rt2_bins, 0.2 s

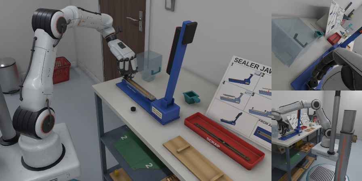R 550 286 76, -1 -1 -100, 45 -89 0, 35, tips 21 38 176, 34 94 178, 9 95 178, -14 57 93, -30 56 84. Base. Camera 98 -782 670, 37 77 -52, 90 -43 1

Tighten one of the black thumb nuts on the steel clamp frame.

0 127 128 128 128 128 182 190 128 128 128 128 128 128 128 128 128 128 128 128 128 128 128 128 128 128
